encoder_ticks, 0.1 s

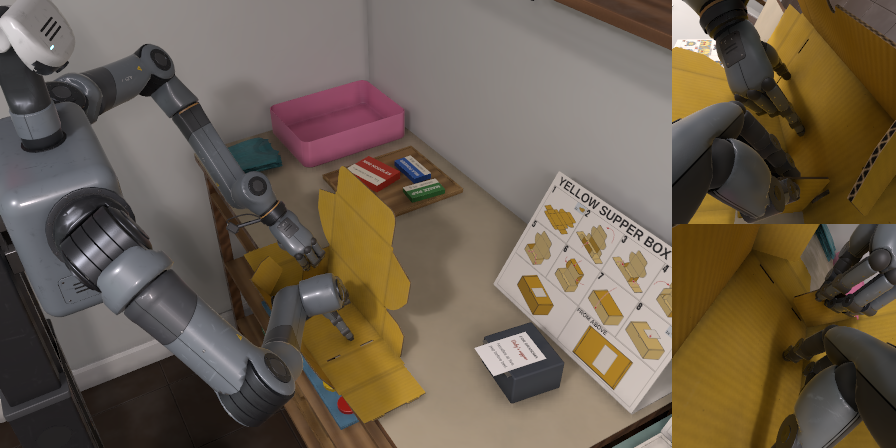R joints 26 44 -68 100 28 -28 -15, 504 -57 16, 38 -5 -92, 20 98 3, 73, tips 16 -14 121, 29 108 122, 6 44 75, -13 40 67. L joints 69 58 -116 101 -26 -10 73, 496 88 65, 37 8 -93, -20 98 1, 0, tips 16 -36 123, 24 -48 124, 6 -50 124, -13 -52 120. Torso joints 768. Base. Camera 39 -1065 1123, 34 72 -61, 88 -46 -6
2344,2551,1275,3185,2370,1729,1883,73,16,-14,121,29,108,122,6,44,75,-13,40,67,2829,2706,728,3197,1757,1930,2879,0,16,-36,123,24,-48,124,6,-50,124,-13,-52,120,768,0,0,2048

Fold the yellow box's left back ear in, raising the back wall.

2350,2533,1259,3146,2381,1740,1870,59,23,-8,123,29,109,121,6,44,75,-13,40,66,2822,2701,732,3182,1761,1943,2881,0,25,-68,108,23,-32,116,6,-39,119,-13,-51,120,766,0,0,2048
